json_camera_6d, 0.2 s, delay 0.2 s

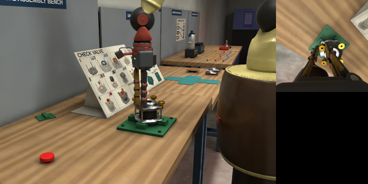R 15 29 953, 0 97 25, -28 -24 93, 23. Base. Camera 390, 0 -97 -26
{"arm": {"position": [0.015, 0.029, 0.953], "rotation": [-0.960, 0.072, -0.271, -0.280, -0.244, 0.928], "gripper": 0.023}, "base": [0.000, 0.000, 0.000]}

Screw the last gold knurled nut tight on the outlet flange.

{"arm": {"position": [0.014, 0.028, 0.955], "rotation": [-0.962, 0.074, -0.262, -0.272, -0.253, 0.928], "gripper": 0.034}, "base": [0.000, 0.000, 0.000]}
